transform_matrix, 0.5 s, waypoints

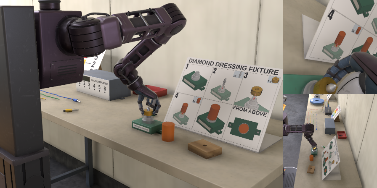R 416 -67 922, 0 0 -100, 78 -63 0, 29, tips 11 19 104, 20 60 106, 5 60 105, -8 36 47, -18 35 43. Base. Camera -503 -943 1322, 69 68 -25, 71 -71 0
matrix: 0.631 0.776 -0.002 0.416 0.776 -0.631 0.002 -0.067 0.000 -0.003 -1.000 0.922; gripper: 0.029; thumb: 0.011 0.019 0.104; index: 0.020 0.060 0.106; middle: 0.005 0.060 0.105; ring: -0.008 0.036 0.047; little: -0.018 0.035 0.043
base: 0.000 0.000 0.000

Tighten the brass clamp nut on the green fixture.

matrix: 0.968 -0.252 -0.003 0.416 -0.252 -0.968 -0.006 -0.067 -0.001 0.007 -1.000 0.922; gripper: 0.014; thumb: 0.014 0.036 0.099; index: 0.019 0.051 0.104; middle: 0.005 0.052 0.103
